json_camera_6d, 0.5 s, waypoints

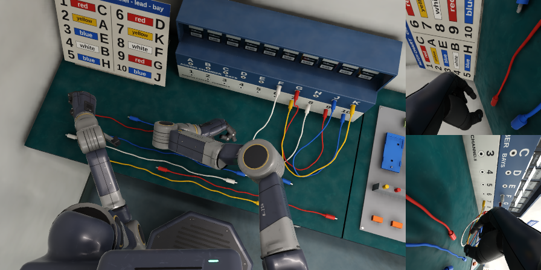R 85 27 1126, 65 58 49, 56 -80 20, 12, tips 15 27 125, 15 66 126, 7 43 74, -10 40 66, -22 39 60. L -422 -96 1169, -73 -4 69, -27 93 -23, 13, tips 15 -27 124, 15 -67 125, 6 -43 74, -10 -41 66, -21 -39 60. Base. Camera 1148, -1 -28 -96
{"right": {"position": [0.085, 0.027, 1.126], "rotation": [-0.504, -0.146, 0.851, 0.564, -0.802, 0.197], "gripper": 0.012, "thumb": [0.015, 0.027, 0.125], "index": [0.015, 0.066, 0.126], "middle": [0.007, 0.043, 0.074], "ring": [-0.010, 0.040, 0.066], "little": [-0.022, 0.039, 0.060]}, "left": {"position": [-0.422, -0.096, 1.169], "rotation": [0.630, 0.356, 0.690, -0.272, 0.934, -0.232], "gripper": 0.013, "thumb": [0.015, -0.027, 0.124], "index": [0.015, -0.067, 0.125], "middle": [0.006, -0.043, 0.074], "ring": [-0.010, -0.041, 0.066], "little": [-0.021, -0.039, 0.060]}, "base": [0.000, 0.000, 0.000]}

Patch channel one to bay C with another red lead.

{"right": {"position": [0.083, 0.027, 1.128], "rotation": [-0.509, -0.154, 0.847, 0.567, -0.800, 0.195], "gripper": 0.012, "thumb": [0.015, 0.027, 0.124], "index": [0.015, 0.066, 0.126], "middle": [0.006, 0.043, 0.074], "ring": [-0.010, 0.040, 0.066], "little": [-0.021, 0.039, 0.059]}, "left": {"position": [-0.427, -0.097, 1.172], "rotation": [0.636, 0.355, 0.685, -0.273, 0.934, -0.230], "gripper": 0.012, "thumb": [0.015, -0.027, 0.124], "index": [0.015, -0.067, 0.125], "middle": [0.006, -0.044, 0.074], "ring": [-0.010, -0.041, 0.065], "little": [-0.021, -0.039, 0.060]}, "base": [0.000, 0.000, 0.000]}
